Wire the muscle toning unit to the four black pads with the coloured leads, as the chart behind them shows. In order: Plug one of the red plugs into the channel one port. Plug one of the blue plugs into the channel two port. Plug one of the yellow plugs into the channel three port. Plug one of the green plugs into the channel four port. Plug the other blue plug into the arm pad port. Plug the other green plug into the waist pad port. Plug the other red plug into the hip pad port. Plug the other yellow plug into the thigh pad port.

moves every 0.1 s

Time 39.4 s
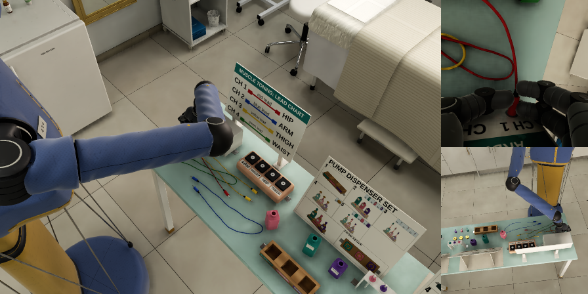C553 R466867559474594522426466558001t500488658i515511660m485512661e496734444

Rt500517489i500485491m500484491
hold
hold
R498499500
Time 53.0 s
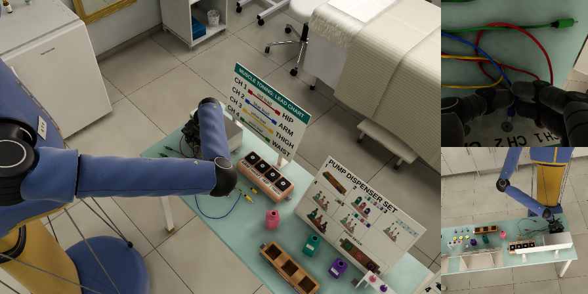C553 R471868544482594530423467555000t500488660i515505659m485512661e499749418

R500496500501503500500
R501495500501504500500
R502496501
R503498503
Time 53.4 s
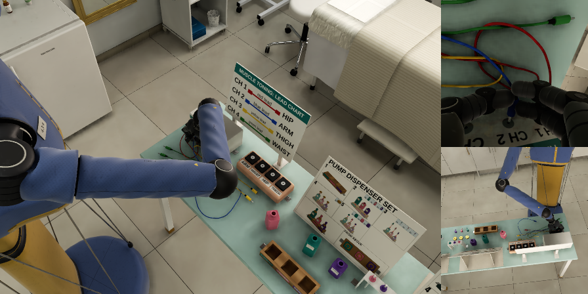C553 R472866545483593531425467558000t500488660i515505659m485512661e500749416

R503499504
R502499504
R503498503
R502498503
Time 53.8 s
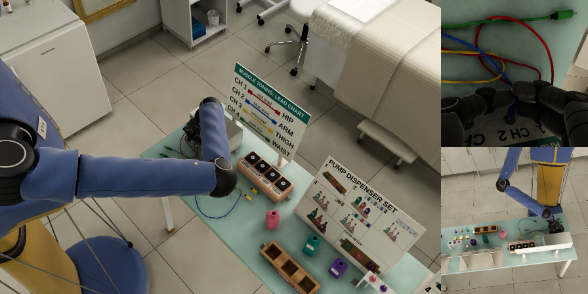C553 R473867546482593531425467558000t500488660i515505659m485512661e499749417

R501498503
hold
hold
hold
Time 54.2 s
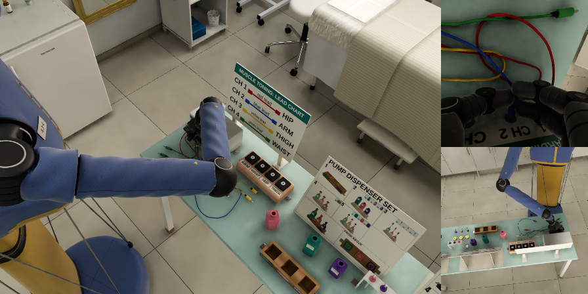C553 R474867546483593531425467558000t500488660i515505659m485512661e499749418

hold
hold
hold
R499499502500501500500
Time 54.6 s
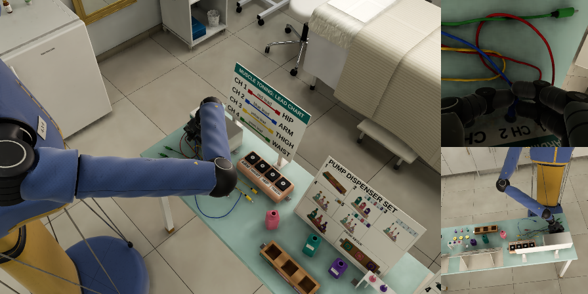C553 R474867546483593531425467558000t500488660i515505659m485512661e499749418

R499499503
R500498503
R501498504
R502498505
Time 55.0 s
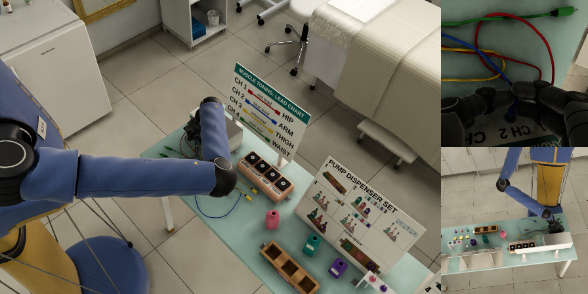C553 R474867546483593531426467558000t500488660i515506659m485512661e499749418

R503498506500500500500
R504498506
R505498507
R506498508
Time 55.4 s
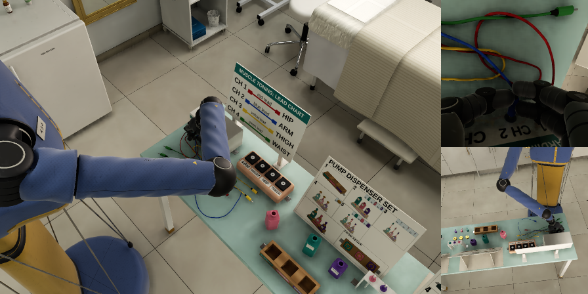C553 R474867547482593531426467558000t500488660i515506660m485512661e499749419

R507498508
R507498508500501500500
hold
hold
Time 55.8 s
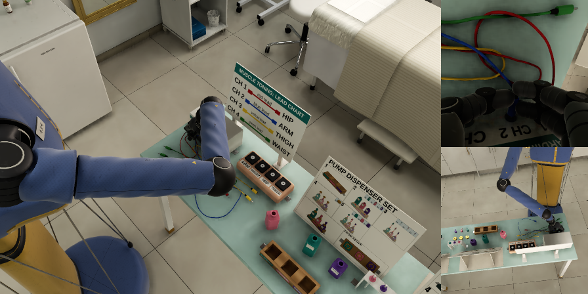C553 R474867547482593531426467558000t500488660i515506660m485512661e499750419

hold
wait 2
R506497507499500501500
R505496506498500502500
R505496506
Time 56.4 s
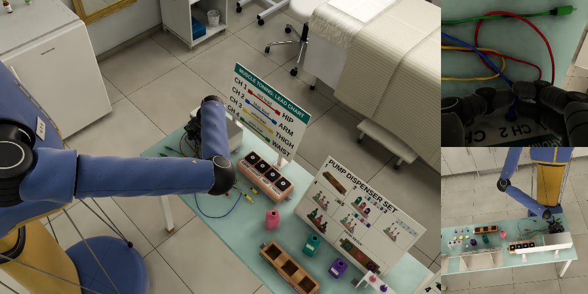C553 R474867547481594530426466559000t500488660i515506660m485512661e499749420

hold
hold
hold
hold
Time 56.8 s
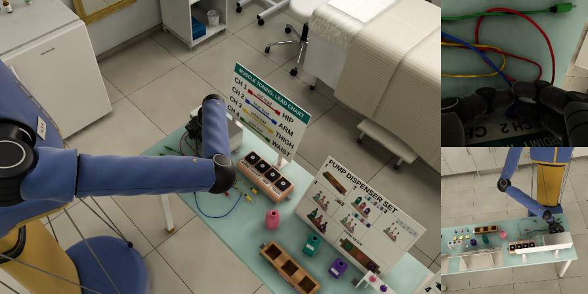C553 R475866547480594529427466559000t500488660i515506660m485512661e499749421

hold
R499498501
R497498499
R495498498
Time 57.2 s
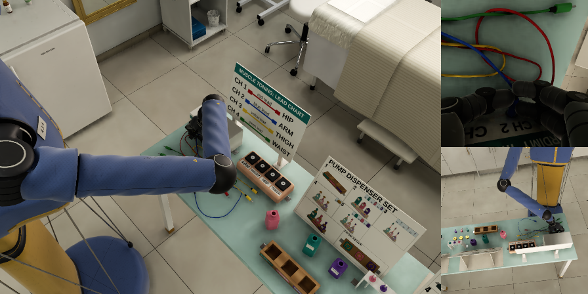C553 R475866547481594529427466559000t500488660i515506660m485512661e499749420

R495498497
hold
hold
R495499498
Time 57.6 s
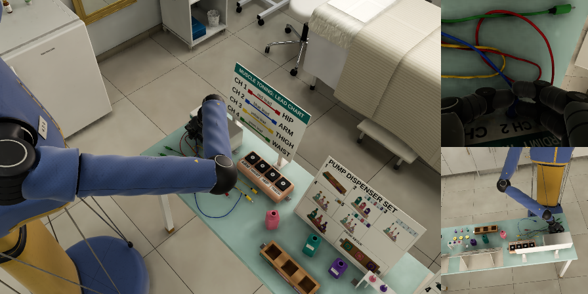C553 R475866547481594529427466559000t500488660i515506659m485512661e499749419

hold
R496499499
R498499501
R500499503
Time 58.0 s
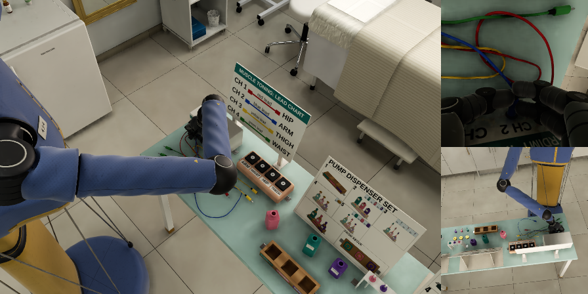C553 R475866547481594529427466559000t500488660i515506659m485512661e499749420

R502499504
R504499506
hold
hold
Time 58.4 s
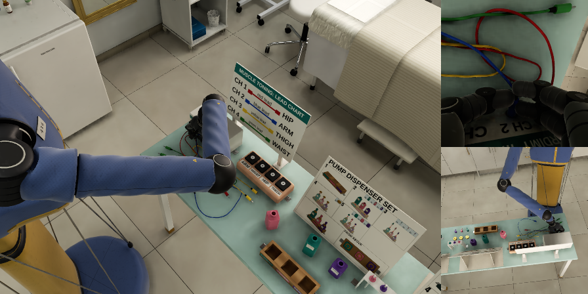C553 R475866547480594529427466559000t500488660i515506660m485512661e499749421

hold
R501498502
R500498501
R499499501
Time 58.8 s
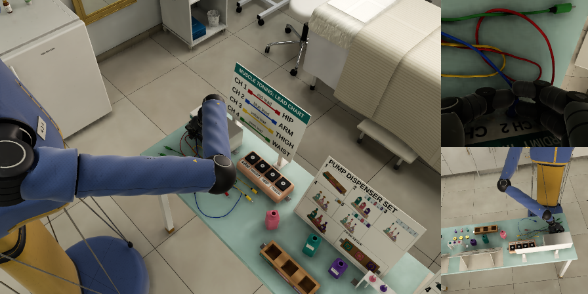C553 R475866547481594529427466559000t500488660i515506659m485512661e499749420

R498499500
hold
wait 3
R498499500
hold
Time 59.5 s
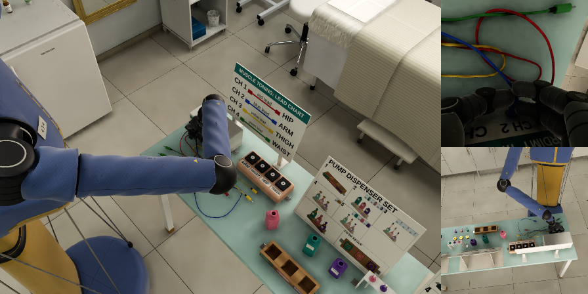C553 R475866547481594529427466559000t500488660i515506660m485512661e499749420

hold
Rt500517488i500490493m500483491
Rt500506494i500500497m500493495
Rt500493499i500511500m500505498
R498499500t500490499i500514501m500509499
Rt500489500i500513501m500510500
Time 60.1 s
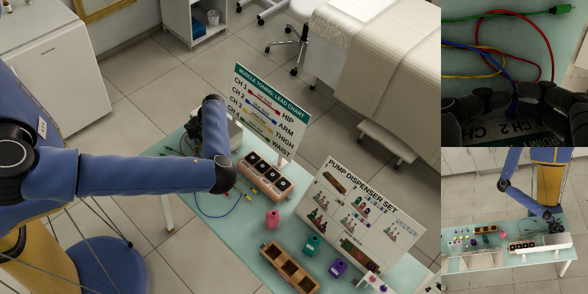C553 R475866547481594529427466559010t500483659i515515659m485515660e499749420

Rt500494500i500507501m500506500
Rt500498500i500502500m500502500
hold
Rt500501500
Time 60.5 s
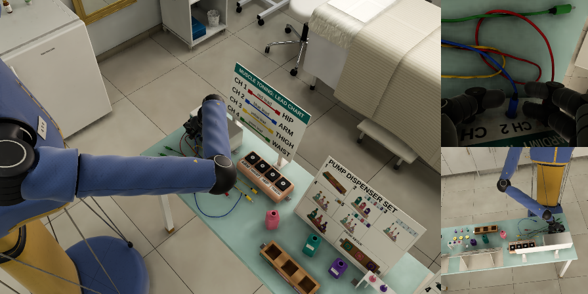C553 R475866547481594529427466559022t500477659i515521660m485521660e499749420

R499498500
R498495498
R498490495e504493495
R498485491499501500500
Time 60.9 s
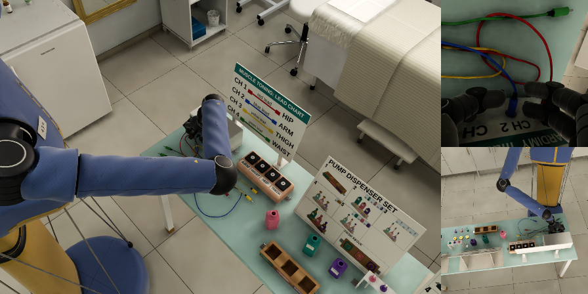C553 R475864546481594529427466559021t500478659i515521660m485521660e500748418

R498481488498504501500
R502480485497509501500
R507482479495513502500
R512484473494517502500
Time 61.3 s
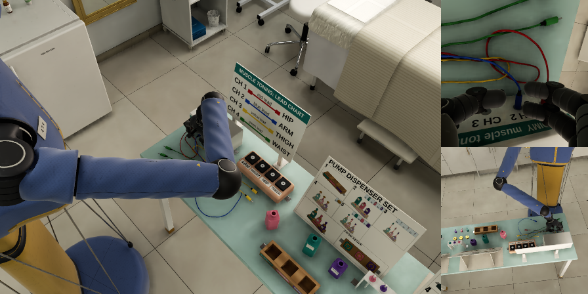C553 R476857539483595528435468569021t500478659i515521660m485521660e502744412

R519486467492520502500e506492477
R523489463492522502500e506492476
R526492462492523502500e505494474
R529496461493524501500e504496473
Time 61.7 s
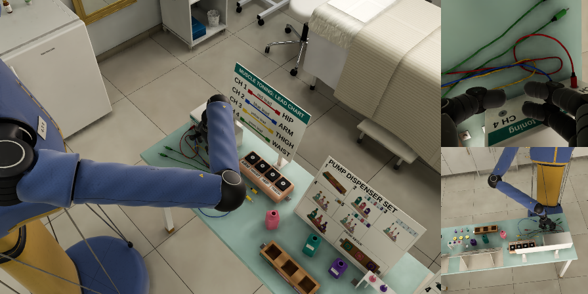C553 R486852523488597522462475589021t500478659i515521660m485521660e505741400

R529498461493523501500e503496474
R529501461493523501500e502498475
R530503461493523500500e501499475
R531505462494523499500e500500476
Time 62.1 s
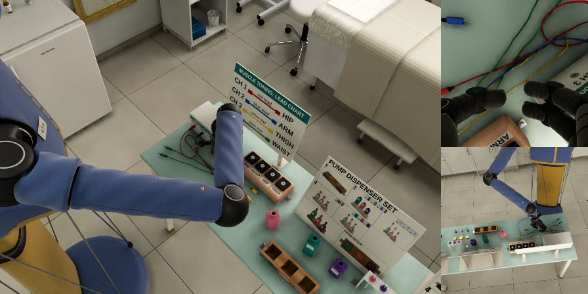C553 R500853506494599516496484599021t500478659i515521660m485521660e506740388

R531507462495523499500
R530511462495523499500
R529513463495523498500
R529515465495522498500
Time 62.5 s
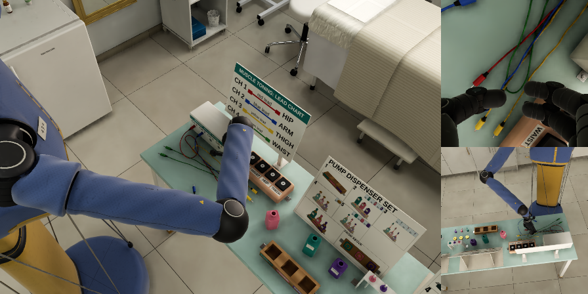C553 R514858489500599510529490595021t500478659i515521660m485521660e505742378

R528516468496522498500e497505486
R524517473497520497500e497505490
R520517478497517497500
R516516484498513497500
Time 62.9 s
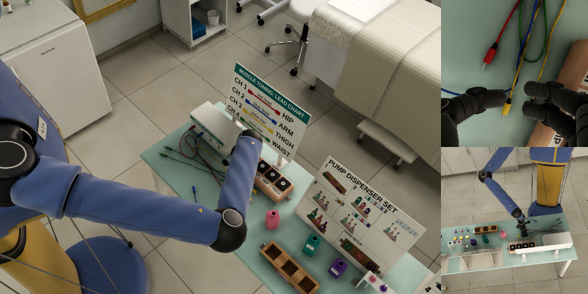C553 R525865477504600504556494583021t500478659i515521660m485521660e504744373

R511514489499510498500
R506509494499506499500
R502504498
hold
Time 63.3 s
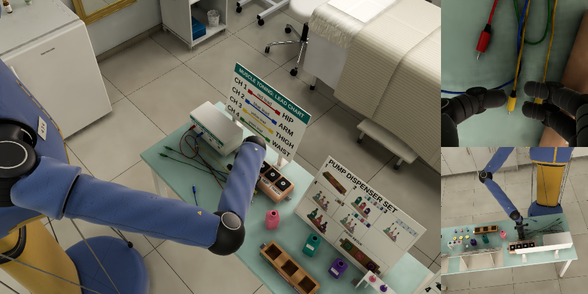C553 R529870474506600503564494577021t500478659i515521660m485521660e503747372

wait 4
R499498501
hold
hold
hold
R499499499501500500500t500501499i500499499m500499499
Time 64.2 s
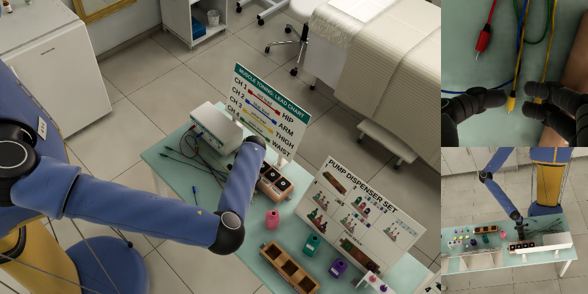C553 R529870474506600503564494577021t500478659i515521660m485521660e503747372

R499501498503500502500t500507497i500494498m500495498
R499503497505499504500t500502499i500499499m500499499
R500503498506499505500t500506497i500494498m500494498
R500502498505500504500t500500502i500499501m500498501
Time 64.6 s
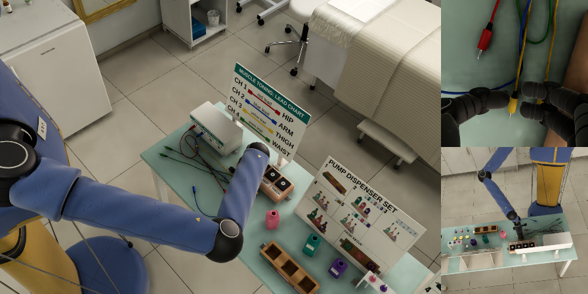C553 R529872473500600509563492577011t500483656i515517658m485517658e502748368

R500502498t500502500i500498500m500498500
R500503499t500498503i500501502m500501502
R500503500t500499501
R500503500
